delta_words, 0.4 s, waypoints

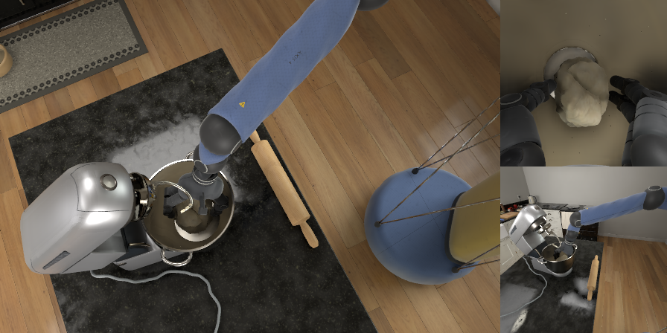R -195 1110 283, -29 93 -22, -96 -30 1, 94, tips 0 -60 177, 15 56 178, -15 56 178. Camera 1186, -3 94 34, 100 4 0

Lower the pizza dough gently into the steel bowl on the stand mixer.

R left 1 down 3 away 2 tipaway 1 cw 1 tipright 1 close 24t500495500i500481500m500483500
